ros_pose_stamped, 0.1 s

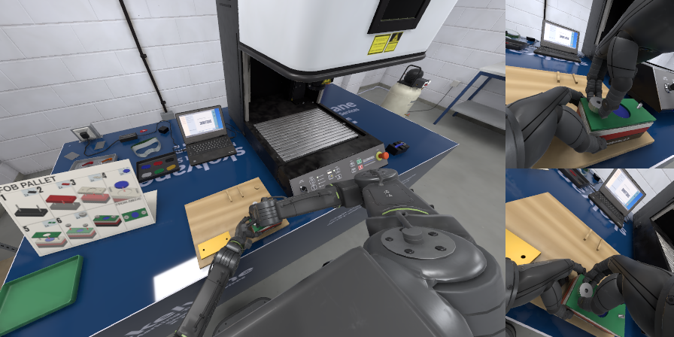R 391 -179 84, -15 2 -99, 98 -11 -15, 21, tips 12 22 104, 20 56 105, 5 55 105, -8 35 50, -18 34 46. L 390 -182 40, 0 -84 -55, -100 0 0, 53, tips 12 -7 104, 20 -73 105, 5 -73 105, -8 -36 47, -19 -35 43. Base. Head -26 47. Camera 125 -36 723, 61 -30 -73, -44 -90 0
right_pose: {position: {x: 0.3908, y: -0.1792, z: 0.0838}, orientation: {x: -0.744, y: -0.664, z: 0.050, w: 0.059}}
right_gripper: {position: 0.0210}
right_thumb: {thumb_x: 0.0123, thumb_y: 0.0220, thumb_z: 0.1044}
right_index: {index_x: 0.0204, index_y: 0.0558, index_z: 0.1055}
right_middle: {middle_x: 0.0051, middle_y: 0.0554, middle_z: 0.1052}
right_ring: {ring_x: -0.0083, ring_y: 0.0347, ring_z: 0.0503}
right_little: {little_x: -0.0182, little_y: 0.0340, little_z: 0.0457}
left_pose: {position: {x: 0.3895, y: -0.1816, z: 0.0404}, orientation: {x: 0.622, y: -0.621, z: 0.336, w: 0.338}}
left_gripper: {position: 0.0533}
left_thumb: {thumb_x: 0.0124, thumb_y: -0.0073, thumb_z: 0.1044}
left_index: {index_x: 0.0195, index_y: -0.0733, index_z: 0.1054}
left_middle: {middle_x: 0.0048, middle_y: -0.0730, middle_z: 0.1053}
left_ring: {ring_x: -0.0081, ring_y: -0.0364, ring_z: 0.0471}
left_little: {little_x: -0.0188, little_y: -0.0354, little_z: 0.0426}
base: {forward: 0.0000, left: 0.0000, turn_left: 0.000}
head: {pan: -0.454, tilt: 0.821}

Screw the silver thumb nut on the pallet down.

right_pose: {position: {x: 0.3922, y: -0.1797, z: 0.0851}, orientation: {x: -0.677, y: -0.732, z: 0.059, w: 0.053}}
right_gripper: {position: 0.0060}
right_thumb: {thumb_x: 0.0123, thumb_y: 0.0240, thumb_z: 0.1044}
right_index: {index_x: 0.0204, index_y: 0.0548, index_z: 0.1055}
right_middle: {middle_x: 0.0056, middle_y: 0.0542, middle_z: 0.1051}
right_ring: {ring_x: -0.0083, ring_y: 0.0347, ring_z: 0.0493}
right_little: {little_x: -0.0179, little_y: 0.0344, little_z: 0.0453}
left_pose: {position: {x: 0.3887, y: -0.1818, z: 0.0407}, orientation: {x: 0.622, y: -0.622, z: 0.336, w: 0.338}}
left_gripper: {position: 0.0383}
left_thumb: {thumb_x: 0.0144, thumb_y: -0.0253, thumb_z: 0.1024}
left_index: {index_x: 0.0185, index_y: -0.0623, index_z: 0.1054}
left_middle: {middle_x: 0.0058, middle_y: -0.0610, middle_z: 0.1033}
left_ring: {ring_x: -0.0081, ring_y: -0.0365, ring_z: 0.0470}
left_little: {little_x: -0.0178, little_y: -0.0354, little_z: 0.0436}
